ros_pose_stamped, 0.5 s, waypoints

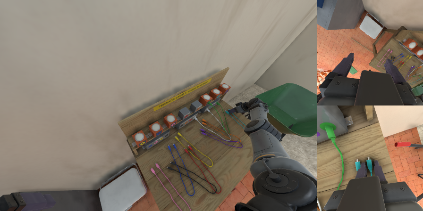R 281 -877 17, 39 -7 -92, -18 -98 0, 25. L 321 210 478, 0 0 -100, 38 -92 0, 94. Base. Camera 221 -44 779, 50 -36 -79, -58 -81 0
right_pose: {position: {x: 0.2812, y: -0.8767, z: 0.0166}, orientation: {x: 0.975, y: -0.089, z: 0.202, w: 0.017}}
right_gripper: {position: 0.0253}
left_pose: {position: {x: 0.3208, y: 0.2102, z: 0.4779}, orientation: {x: 0.981, y: 0.195, z: 0.002, w: 0.002}}
left_gripper: {position: 0.0940}
base: {forward: 0.0000, left: 0.0000, turn_left: 0.000}

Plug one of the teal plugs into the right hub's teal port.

right_pose: {position: {x: 0.2818, y: -0.8758, z: 0.0156}, orientation: {x: 0.975, y: -0.088, z: 0.202, w: 0.017}}
right_gripper: {position: 0.0004}
left_pose: {position: {x: 0.3207, y: 0.2100, z: 0.4780}, orientation: {x: 0.981, y: 0.195, z: 0.002, w: 0.002}}
base: {forward: 0.0001, left: 0.0000, turn_left: 0.000}
